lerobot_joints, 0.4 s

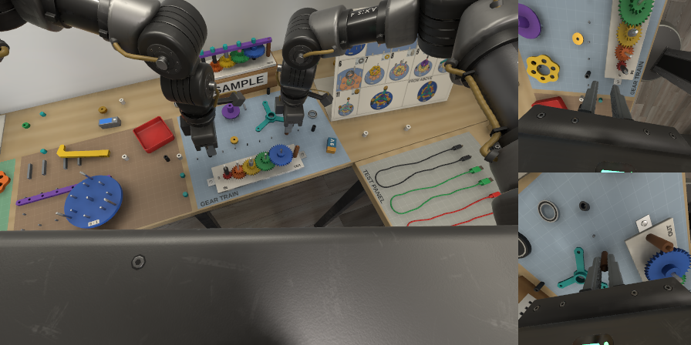R joints 91 8 -118 84 -62 4 -105, 538 -94 44, 0 0 -100, -100 -4 0, 12. L joints 99 16 -111 119 -70 -1 112, 423 118 120, 0 0 -100, -98 -18 0, 24. Torso joints 777. Base. Camera 111 -2 630, 42 0 -91, -1 -100 0
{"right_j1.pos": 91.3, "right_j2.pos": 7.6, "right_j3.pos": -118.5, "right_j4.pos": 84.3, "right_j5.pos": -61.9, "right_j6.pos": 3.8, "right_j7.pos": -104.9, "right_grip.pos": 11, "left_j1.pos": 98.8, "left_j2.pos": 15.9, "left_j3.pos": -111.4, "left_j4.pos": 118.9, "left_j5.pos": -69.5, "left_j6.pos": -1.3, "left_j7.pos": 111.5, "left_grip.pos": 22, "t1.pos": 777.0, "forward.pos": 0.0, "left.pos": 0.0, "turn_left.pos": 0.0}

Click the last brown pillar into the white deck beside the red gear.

{"right_j1.pos": 95.4, "right_j2.pos": 8.6, "right_j3.pos": -116.5, "right_j4.pos": 87.6, "right_j5.pos": -64.5, "right_j6.pos": 6.2, "right_j7.pos": -103.1, "right_grip.pos": 0, "left_j1.pos": 100.8, "left_j2.pos": 30.2, "left_j3.pos": -115.8, "left_j4.pos": 118.9, "left_j5.pos": -68.0, "left_j6.pos": -1.2, "left_j7.pos": 95.1, "left_grip.pos": 22, "t1.pos": 776.1, "forward.pos": 0.0, "left.pos": 0.0, "turn_left.pos": 0.0}
